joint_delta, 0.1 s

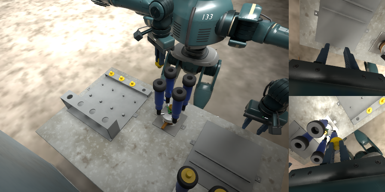R joints 121 24 -94 105 -60 92 -69, 365 -44 1094, -1 -1 -100, -50 -86 1, 14. L joints 101 74 -99 108 -87 90 -147, 416 367 950, 1 0 -100, -4 -100 0, 40. Torso joints 363. Base. Camera 868 186 1537, -54 -34 -77, -48 88 -5

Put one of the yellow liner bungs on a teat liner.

R491408506375495518474493 B500500500
